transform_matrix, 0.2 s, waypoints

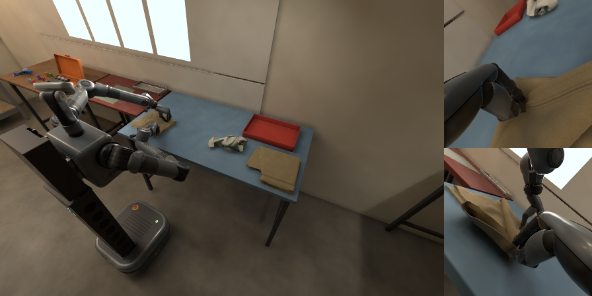R 483 45 47, 36 18 -91, 82 41 40, 0, tips 16 38 123, 24 55 126, 6 53 126, -13 47 121. L 658 87 29, 5 -8 -100, -56 83 -9, 0, tips 16 -35 124, 24 -51 125, 6 -52 125, -13 -47 121. Base. Camera -220 -906 965, 62 35 -70, 50 -87 1
right matrix: -0.446 0.819 0.361 0.483 0.895 0.407 0.183 0.045 0.003 0.405 -0.915 0.047; gripper: 0.000; thumb: 0.016 0.038 0.123; index: 0.024 0.055 0.126; middle: 0.006 0.053 0.126; ring: -0.013 0.047 0.121
left matrix: -0.829 -0.558 0.047 0.658 -0.560 0.825 -0.075 0.087 0.003 -0.089 -0.996 0.029; gripper: 0.000; thumb: 0.016 -0.035 0.124; index: 0.024 -0.051 0.125; middle: 0.006 -0.052 0.125; ring: -0.013 -0.047 0.121
base: 0.000 0.000 0.000

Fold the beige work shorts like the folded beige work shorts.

right matrix: -0.446 0.819 0.360 0.483 0.895 0.407 0.183 0.045 0.003 0.404 -0.915 0.046; thumb: 0.021 0.067 0.109; index: 0.022 0.035 0.116; middle: 0.006 0.039 0.119; ring: -0.012 0.047 0.121
left matrix: -0.829 -0.558 0.042 0.658 -0.559 0.826 -0.069 0.088 0.004 -0.081 -0.997 0.032; thumb: 0.020 -0.065 0.110; index: 0.022 -0.032 0.116; middle: 0.006 -0.043 0.120; ring: -0.013 -0.048 0.121
base: -0.001 0.000 0.000
